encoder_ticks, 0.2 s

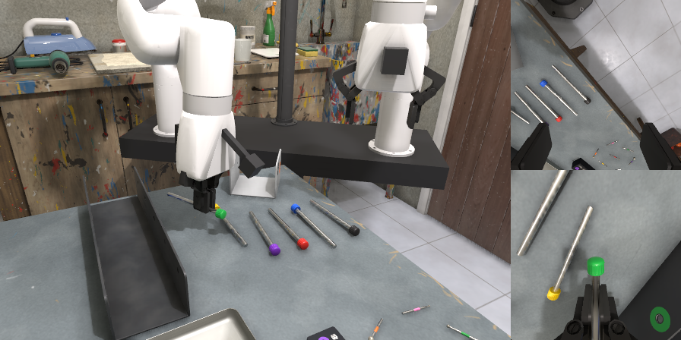R joints 0 37 36 97 -33 53 -17, 586 -44 68, 8 -5 -100, 92 -39 10, 7. L joints 90 -23 -70 125 -24 65 -148, 479 236 197, 0 0 -100, 0 100 0, 89. Camera 1121 154 389, -88 -18 -43, -21 98 1
2053,2473,2457,3148,1676,2656,1858,7,3066,1786,1252,3473,1776,2788,361,89

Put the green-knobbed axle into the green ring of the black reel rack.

2019,2496,2520,3130,1659,2688,1565,0,3066,1786,1252,3473,1776,2788,361,89
